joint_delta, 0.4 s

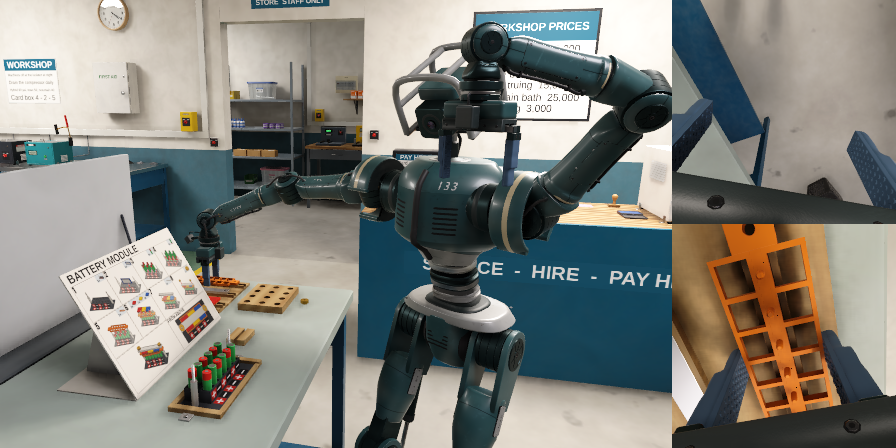R joints 61 81 -94 39 -66 67 8, 282 -750 28, 0 0 -100, -82 -58 0, 59. L joints -8 138 44 99 -36 104 -141, 330 255 494, 0 0 -100, 0 100 0, 110. Torso joints 455. Base. Camera 1078 711 610, -67 -71 -23, -73 68 1

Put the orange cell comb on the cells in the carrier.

R576571541612396568560491 L500499500500500500500500 B500500500
